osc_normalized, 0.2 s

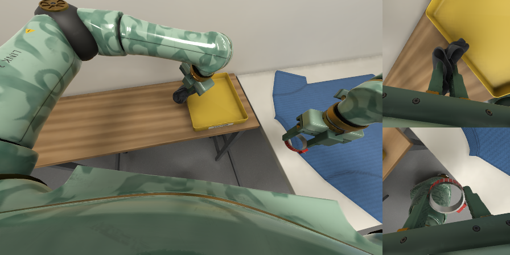R 329 -311 124, 0 0 -100, -19 -98 0, 60. L 495 64 134, 30 35 -89, -58 -67 -46, 12. Base. Camera 140 8 504, 45 6 -89, 13 -99 0

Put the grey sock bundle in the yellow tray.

[0.019, 0.021, -0.003, 0.000, 0.000, 0.000, -0.03, 0.126, -0.095, 0.003, -0.003, -0.001, -0.146, 0.89, 0.000, 0.000, 0.000]
